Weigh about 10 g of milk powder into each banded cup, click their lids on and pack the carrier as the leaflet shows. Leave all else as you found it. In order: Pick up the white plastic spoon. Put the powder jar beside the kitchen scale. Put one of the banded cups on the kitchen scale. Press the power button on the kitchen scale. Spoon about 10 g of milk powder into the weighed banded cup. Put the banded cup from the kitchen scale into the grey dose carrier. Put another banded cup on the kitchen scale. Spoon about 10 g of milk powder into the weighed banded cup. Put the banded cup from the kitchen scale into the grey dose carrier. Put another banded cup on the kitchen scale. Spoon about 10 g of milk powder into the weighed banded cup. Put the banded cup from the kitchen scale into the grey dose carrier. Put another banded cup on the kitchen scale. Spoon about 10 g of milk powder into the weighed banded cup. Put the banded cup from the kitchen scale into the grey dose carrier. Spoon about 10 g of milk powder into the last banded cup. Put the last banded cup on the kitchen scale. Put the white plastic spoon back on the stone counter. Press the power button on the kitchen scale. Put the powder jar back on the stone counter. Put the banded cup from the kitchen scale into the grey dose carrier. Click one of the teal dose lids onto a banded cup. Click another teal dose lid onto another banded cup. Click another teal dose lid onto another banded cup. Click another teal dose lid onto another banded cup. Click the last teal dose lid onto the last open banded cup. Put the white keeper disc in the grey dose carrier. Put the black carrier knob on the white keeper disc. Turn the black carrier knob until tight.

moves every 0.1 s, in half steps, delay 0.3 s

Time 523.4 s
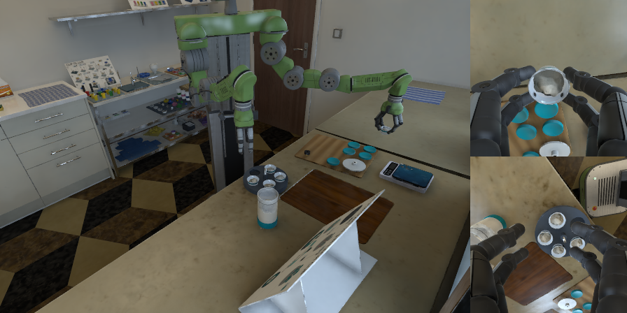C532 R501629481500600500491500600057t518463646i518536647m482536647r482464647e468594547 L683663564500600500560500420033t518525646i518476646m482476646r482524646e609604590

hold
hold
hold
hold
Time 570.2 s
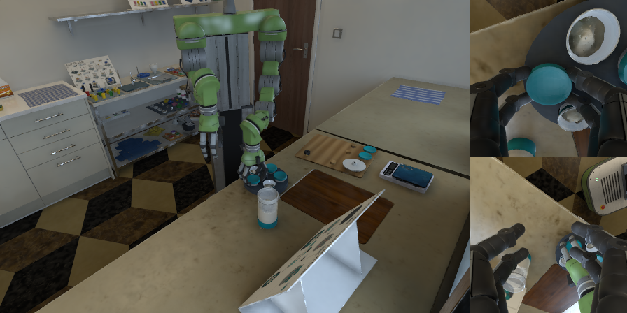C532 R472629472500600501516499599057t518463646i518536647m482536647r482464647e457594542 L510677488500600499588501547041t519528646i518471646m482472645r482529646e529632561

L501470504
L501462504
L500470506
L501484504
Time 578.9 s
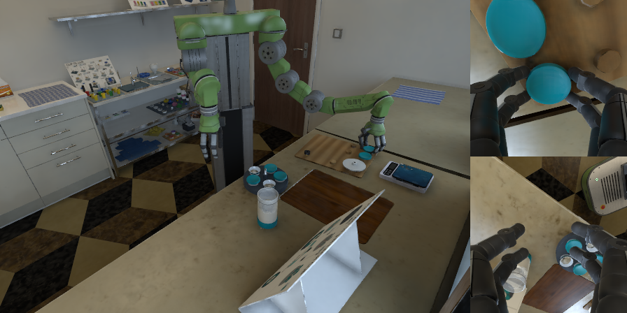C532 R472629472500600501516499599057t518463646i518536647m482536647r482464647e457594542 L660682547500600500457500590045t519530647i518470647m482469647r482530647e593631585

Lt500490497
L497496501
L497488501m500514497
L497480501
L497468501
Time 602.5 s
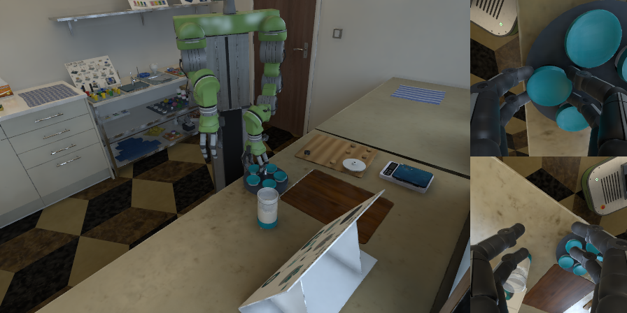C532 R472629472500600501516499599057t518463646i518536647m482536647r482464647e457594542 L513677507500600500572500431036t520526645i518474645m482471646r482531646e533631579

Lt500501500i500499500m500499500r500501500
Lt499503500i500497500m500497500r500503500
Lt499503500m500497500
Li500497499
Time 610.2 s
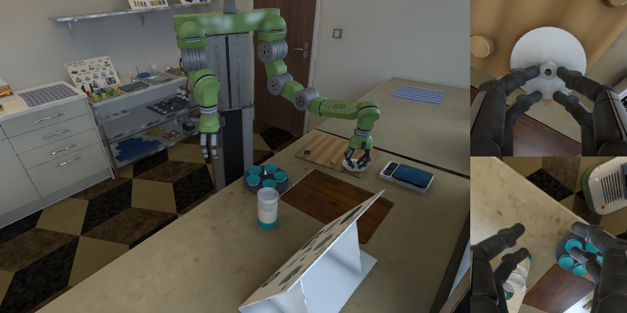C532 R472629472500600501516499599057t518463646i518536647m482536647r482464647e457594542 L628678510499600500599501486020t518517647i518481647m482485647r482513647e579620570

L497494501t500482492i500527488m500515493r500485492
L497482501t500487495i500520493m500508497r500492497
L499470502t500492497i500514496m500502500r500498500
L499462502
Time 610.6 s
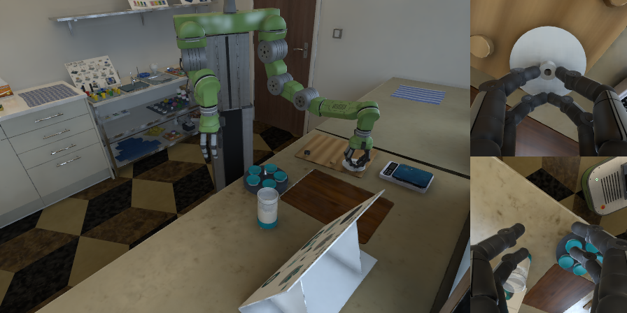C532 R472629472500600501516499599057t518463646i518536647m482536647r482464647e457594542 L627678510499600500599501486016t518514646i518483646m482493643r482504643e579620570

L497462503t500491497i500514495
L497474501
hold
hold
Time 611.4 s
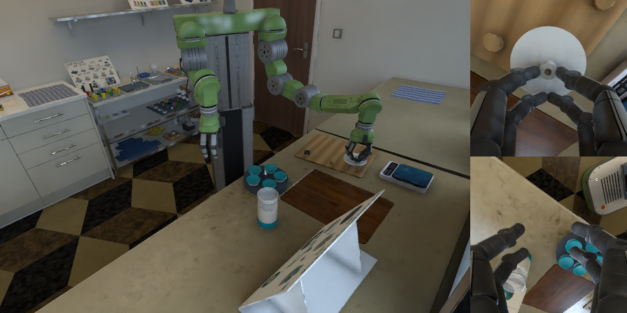C532 R472629472500600501516499599057t518463646i518536647m482536647r482464647e457594542 L628670510499600500599501486017t518515647i518482647m482492644r482505644e579617569

L499498504m500502499
hold
hold
L497498501
L496498501
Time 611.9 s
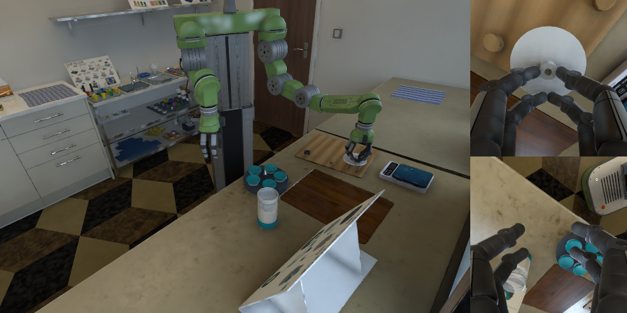C532 R472629472500600501516499599057t518463646i518536647m482536647r482464647e457594542 L628670510499600500599501486017t518515647i518482647m482492644r482506644e579617569

L481496500501504498500
L463492498501508498500
L437486494500514500500
L413482490500520500500
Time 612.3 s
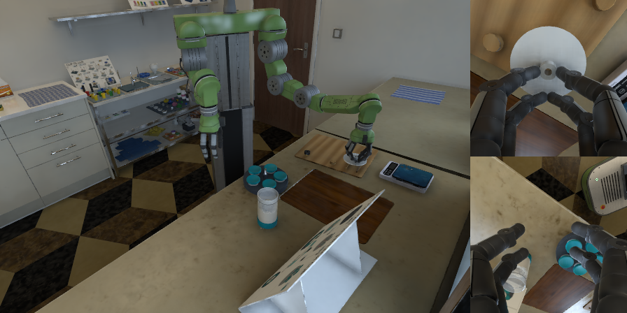C532 R472629472500600501516499599057t518463646i518536647m482536647r482464647e457594542 L626670510500600500599500484017t518515647i518482647m482492644r482506644e578617570

L398482489500524500500t500490496i500514495m500504498r500497498
L394482488500526500500t500489495i500516493m500506497r500494497
L394482488499526502500t500487495i500519492m500508496r500492496
L395482486501526503500t500485494i500522491m500510495r500489495
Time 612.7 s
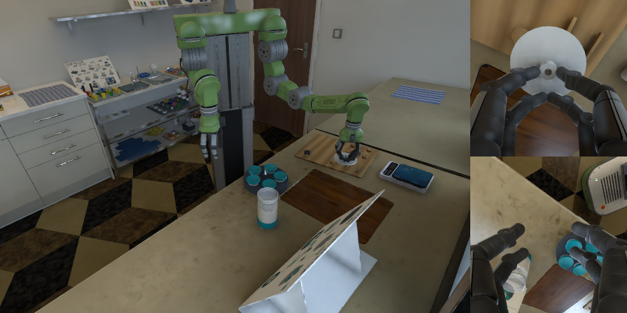C532 R472629472500600501516499599057t518463646i518536647m482536647r482464647e457594542 L609667508501600500596499471017t518515647i518482647m482492644r482505644e569620572

L395484486502524501500t500483493i500524489m500513494r500487493
L396484484502524501500t500481492i500527488m500515493r500485492
L396484484501526503500
L396484484499526502500t500482492
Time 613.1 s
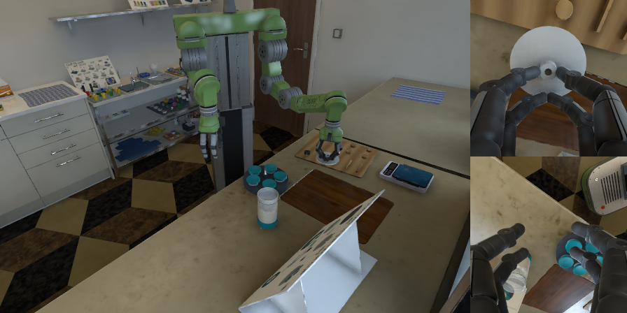C532 R472629472500600501516499599057t518463646i518536647m482536647r482464647e457594542 L587663504501600500589499454016t518515647i518483647m482493643r482504643e558620574

L396484482500524500500t500483492i500526488m500514493r500486492
L396484482500524500500t500484493i500525489m500513494r500487493
L396488482501526503500t500486494i500521491m500509495r500491495
L398490483499526502500t500491497i500514495m500503499r500497499
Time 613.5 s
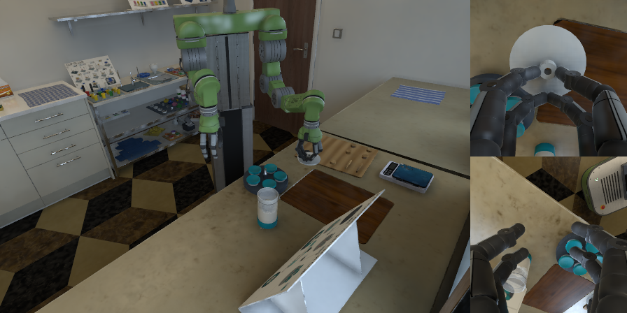C532 R472629472500600501516499599057t518463646i518536647m482536647r482464647e457594542 L564660501501600500578499438015t518514647i518483647m482493643r482504643e550619574

L398492483499524502500t500489496i500517494m500505498r500495498
L398496483499524502500t500490497i500515495m500503499r500497499
L400498484500524500500t500489495i500517493m500506497r500494497
L406500485500524500500t500487495i500518493m500507497r500493497
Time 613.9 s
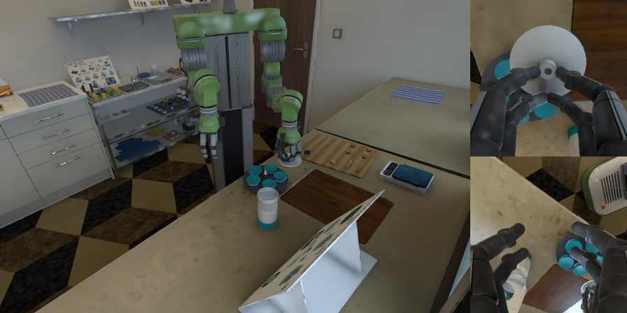C532 R472629472500600501516499599057t518463646i518536647m482536647r482464647e457594542 L542658496501600500565499424016t518515647i518483647m482493644r482505644e542617571

L430500489499518502500t500487494i500519492m500508496r500492496
L456500494499510502500t500486494i500521491m500510496r500490495
L482500498t500485494i500522491m500510495
L497500503497502501500t500489496i500517494m500505498r500495498
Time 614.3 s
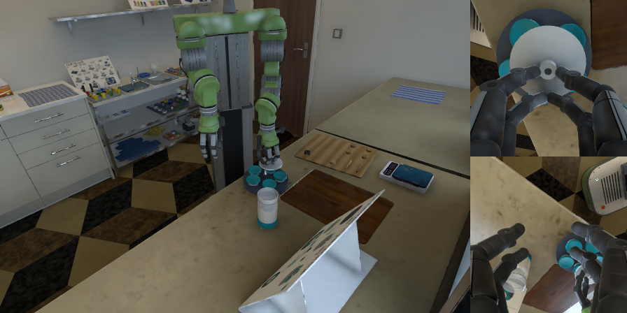C532 R472629472500600501516499599057t518463646i518536647m482536647r482464647e457594542 L522658493501600500551500414016t518515647i518483647m482493643r482505643e534616566

L503498503t500493497i500511496m500500501r500499500
hold
Lr500499500
Lm500501499r500499499
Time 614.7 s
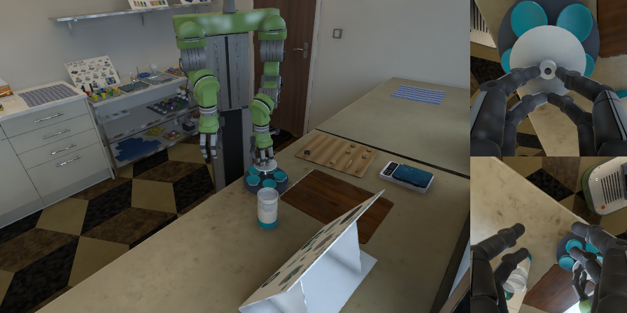C532 R472629472500600501516499599057t518463646i518536647m482536647r482464647e457594542 L519659492501600500549499413016t518515647i518482647m482493644r482505644e533616566

hold
L503500503
hold
Lt500491497i500513496m500503499r500497499
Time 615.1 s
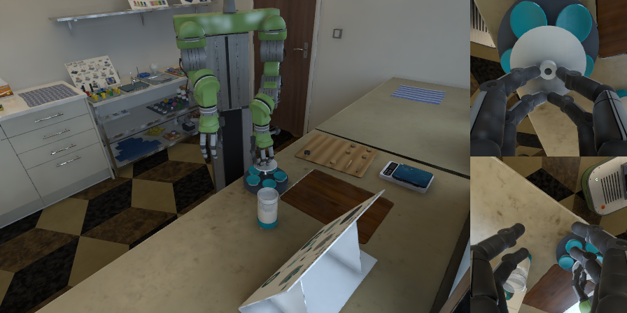C532 R472629472500600501516499599057t518463646i518536647m482536647r482464647e457594542 L519659492500600500550499413017t518515647i518482647m482492644r482506644e533616566

L501498503i500513495
Lm500504498
L501504503m500503499
L501514503502500501500
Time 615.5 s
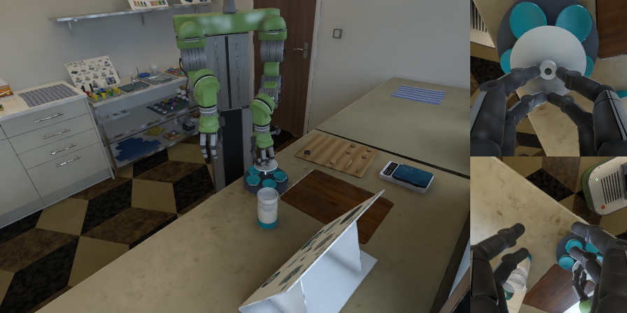C532 R472629472500600501516499599057t518463646i518536647m482536647r482464647e457594542 L520659492500600500550499413017t518515647i518482647m482492644r482505644e533617566

L501520503
L501520503
L501518503
L501518503i500512496m500502499r500498499
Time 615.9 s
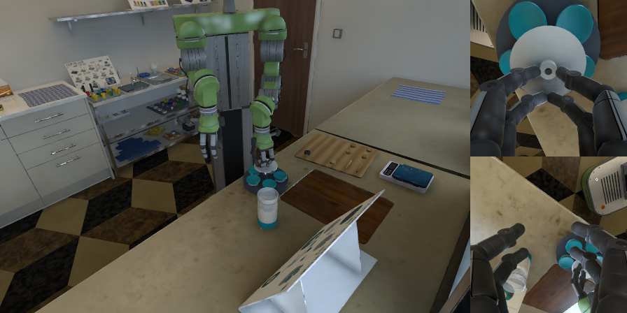C532 R472629472500600501516499599057t518463646i518536647m482536647r482464647e457594542 L520662492500600501550500413017t518515647i518483647m482492644r482505644e533618566

L499520504
L501524504
L501526503
L501526503
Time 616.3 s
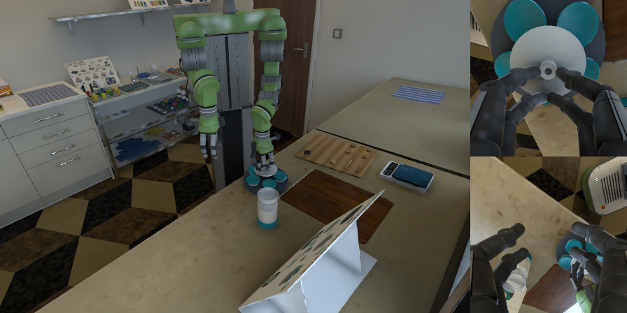C532 R472629472500600501516499599057t518463646i518536647m482536647r482464647e457594542 L520666492500600501550500413017t518515647i518483647m482492644r482505644e533621566

L501518503
hold
hold
L501502503t500493498i500511497m500503499
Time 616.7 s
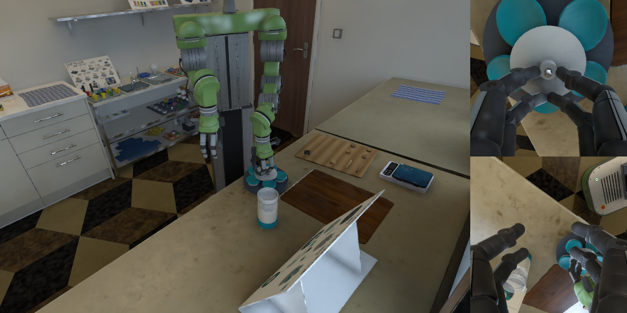C532 R472629472500600501516499599057t518463646i518536647m482536647r482464647e457594542 L520671492500600501549500413017t518515647i518482647m482492644r482505644e534623567

Lt500498499i500504499m500501500r500499500
Lt500501500i500499500m500499500r500501500
Lt500501500i500499500m500498500r500502500
Lt500502500i500498500m500498500r500502500
Lt500503500i500498500m500497500r500503500
Lt500506500i500494500m500493501r500508501
Lt500511500i500489500m500488502r500515502
Lt500511500i500488500m500488502r500514502
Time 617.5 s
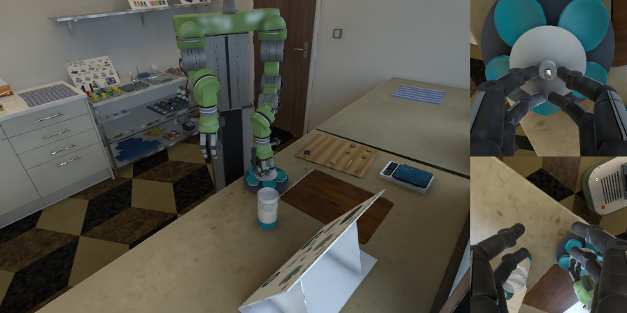C532 R472629472500600501516499599057t518463646i518536647m482536647r482464647e457594542 L520672492500600500550500413021t518517647i518480647m482490644r482508644e534623567

Lt500508499r500510501
Li500493500m500495501r500505501
Lt501500500i500499500r500503501
Lt500498500i500504499m500502499r500498500
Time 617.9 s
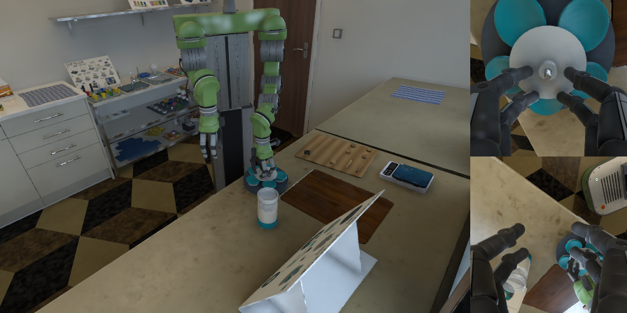C532 R472629472500600501516499599057t518463646i518536647m482536647r482464647e457594542 L520672492500600501550500413043t518529646i518470646m482477646r482523646e534624567

Lt500492498i500514497m500511496r500489497
Lt500486496i500522494m500520493r500480493
Lt500484495i500523493m500521492r500479492
Lt500504502i500494503m500489503r500511503
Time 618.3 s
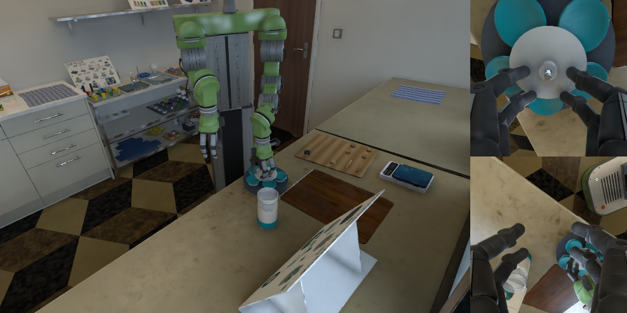C532 R472629472500600501516499599057t518463646i518536647m482536647r482464647e457594542 L520672492500600501550500413037t518526646i518473645m482479645r482521646e534624567

Lt500509504i500490504m500482506
Lt500510504i500488504
Lt500503501i500495501
Lt500501500
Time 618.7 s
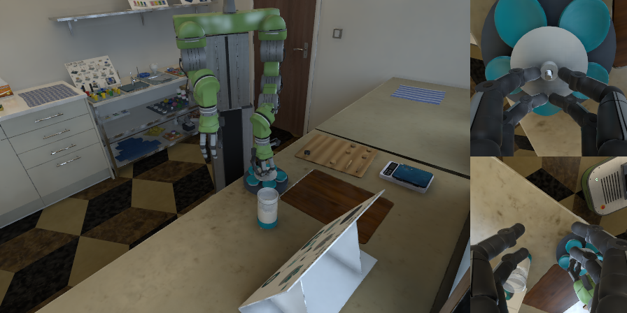C532 R472629472500600501516499599057t518463646i518536647m482536647r482464647e457594542 L520672492500600500550500413031t518524646i518477646m482479646r482521646e534624567

R503500505t500503500i500497500m500497500r500503500 L499498504
R515504511498492499500t500505500i500495500m500495500r500505500 L499484504
R532510523498482499500i500495500m500495500 L503468503t500499500
R556522540499470502500t500505500i500495500m500495500r500505500 L519452513500494500500i500501500
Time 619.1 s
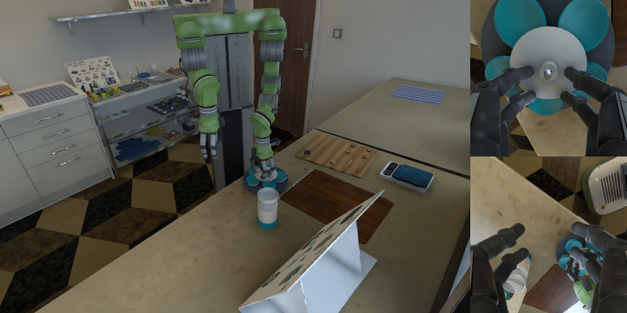C532 R472629472500600501516499599056t518464646i518536647m482536647r482464647e457594542 L520672492500600501550500413036t518526647i518474647m482475647r482525646e534624567

R577530553499460502500t500505500i500495500m500495500r500505500 L540446524500488500500
R588534559500452500500t500501500r500503500 L565460539500480500500
R591534562500450500500t500505499i500491498m500491498r500508498 L584480551500472500500
R589534563500450500500t500501500i500498500m500498500r500502500 L592494558502470501500
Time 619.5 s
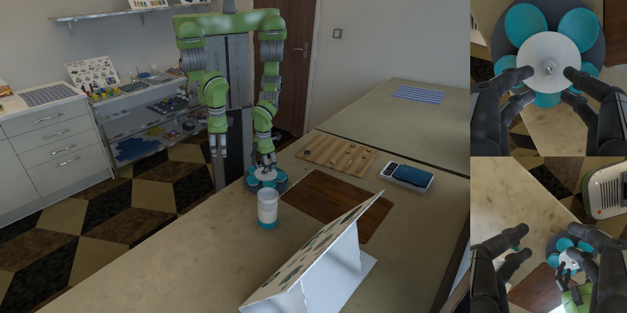C532 R483634479500600500495500600044t518470646i518530647m482530647r482470647e461598548 L524663494500600500553500415035t518525647i518474647m482475647r482525647e535620569

R587532563501450498500t500505499i500494498m500494498r500506498e528534524 L592498560502470501500
R586532565503450499500t500499501i500503501m500503501r500498501 L589500561503470499500
R583530566502450501500 L587502563503470499500
R583528568500450500500t500498501 L587502563503470499500
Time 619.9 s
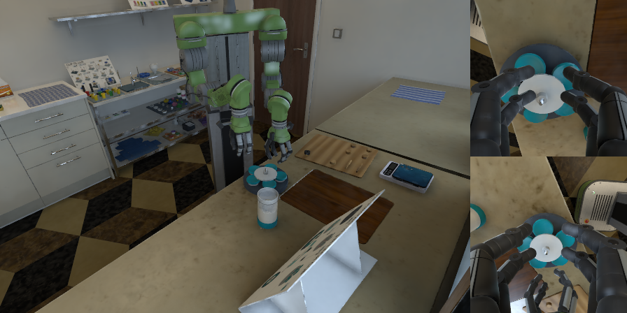C532 R503641492500600499458500591035t518473646i518524646m482525646r482475646e466605555 L543660506499600499570500428034t518525647i518475647m482475647r482525647e542621580

R583528568501450498500 L588502565503470499500e518496546
R583528568501450498500 L588502565501470498500e515496543
R581526567501450498500 L586502565501472498500
R579528566501450498500 L586502565503470499500
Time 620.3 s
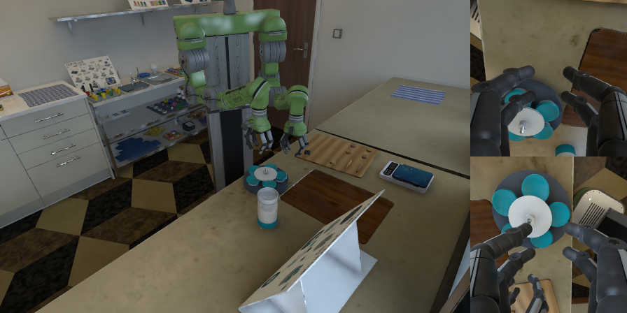C532 R521648506499600500427499569039t518472647i518527647m482527647r482473647e473609561 L562660519499600500584501446034t518525647i518475647m482475647r482525647e547622591

R580528565501450498500e518508508 L587502563503470499500e513508523
R580528565501448498500e537504515 L586502565503470499500
R580528565501450498500 L586502565501470498500
R578528562499450497500 L585502566501470498500
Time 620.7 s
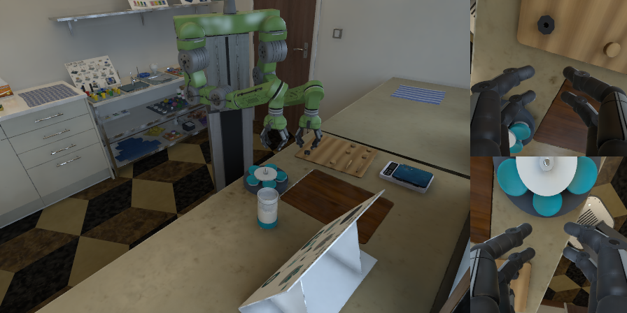C532 R540654520499600500407499536039t518472647i518527647m482527647r482473647e480611565 L581661532499600500594501465034t518525647i518475647m482475647r482525647e550623598

R577528561499450497500 L582504570503470499500
R577528561501450498500 L577506574503470499500
R577528559501450498500 L572506575501470498500
R576528557501450498500 L568508575501470498500
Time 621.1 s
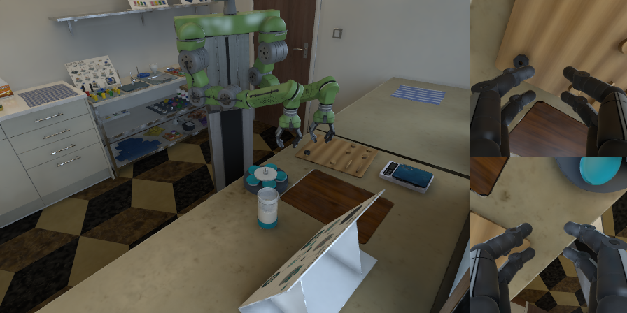C532 R558661533499600499400499498039t518472647i518527647m482527647r482473647e490612568 L599662546499600500599501487034t518525647i518475647m482475647r482525647e552624602

R573526554501454496500 L562510573501474498500
R556518542501464496500 L544506557503480499500
R534510526499476496500 L528504537503486499500
R513504511 L511500518
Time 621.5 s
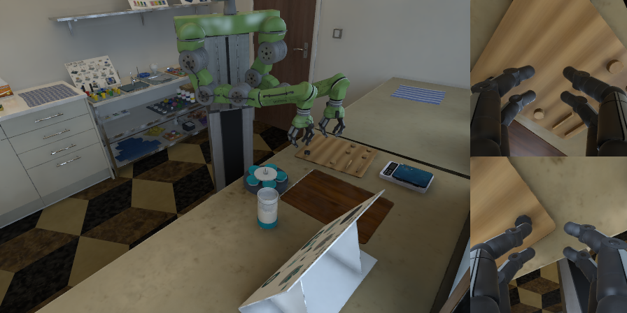C532 R575668546498600500407498462039t518472647i518527647m482527647r482473647e503611571 L615664562499600499600501509034t518525647i518475647m482475647r482525647e555626605

R501500503499498497500
hold
hold
hold
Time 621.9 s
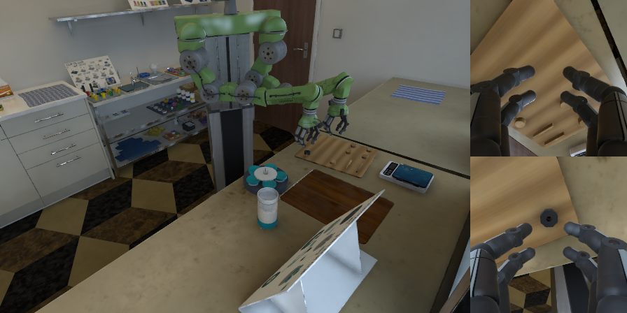C532 R580669549499600499412499452039t518472647i518527647m482527647r482473647e506610572 L619664567499600500599501515034t518525647i518475647m482475647r482525647e556626605

hold
R496498499
L496498501
hold
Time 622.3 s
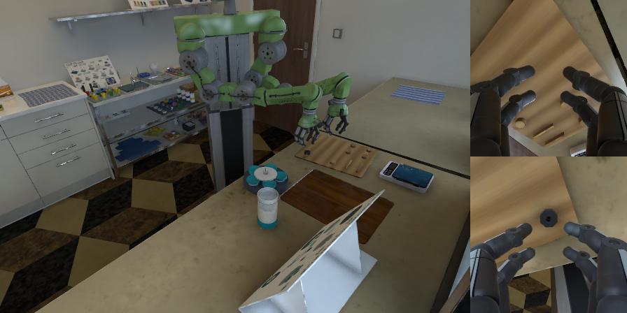C532 R580669549500600499412499452039t518472647i518527647m482527647r482473647e506610572 L619664567500600500599500515034t518525647i518475647m482475647r482525647e556626605

hold
hold
L497498501
R497506501
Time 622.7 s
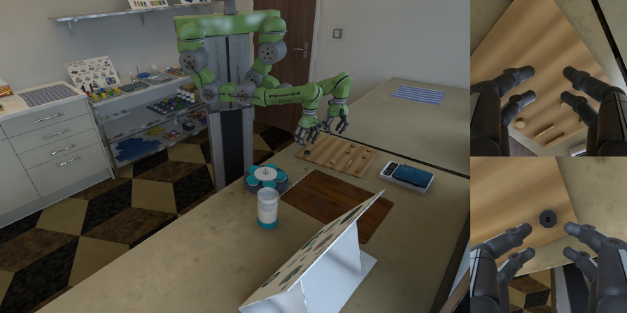C532 R579669549500600499412499452039t518472647i518527647m482527647r482473647e506610572 L619664567500600500599500515034t518525647i518475647m482475647r482525647e556626605

R497518503502498501500
R495532503
R495542503501498498500
R495544503
R497536503
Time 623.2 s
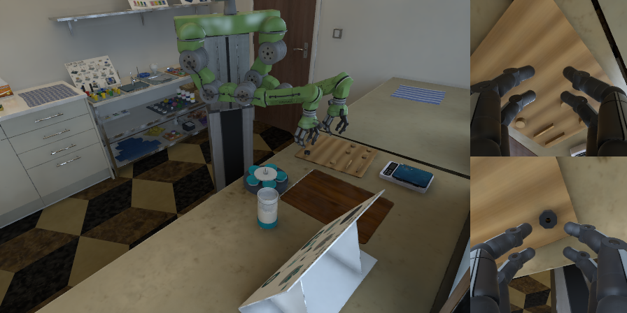C532 R579672549499600500413499451039t518472647i518527647m482527647r482473647e506612572 L619664567500600500599500515034t518525647i518475647m482475647r482525647e556626605

R497522503
hold
R497500501
hold
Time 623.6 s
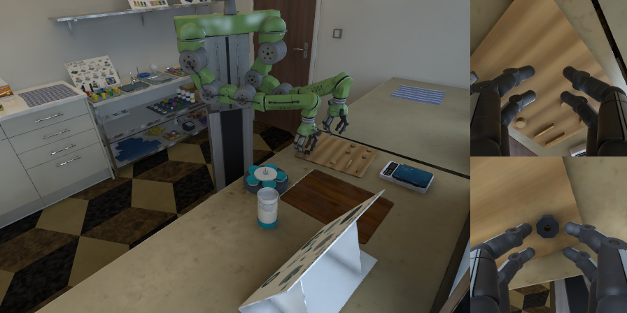C532 R579681549500600500413500451039t518472647i518527647m482527647r482473647e505616572 L619664567500600500599500515034t518525647i518475647m482475647r482525647e556626605

Rt500506500i500495500m500495500r500505500
Rt500511500r500510500
Rt500506500i500494500m500494500r500505500
Rt500505500i500494500m500494500r500505500
Rt500501500i500499500m500494500r500503500
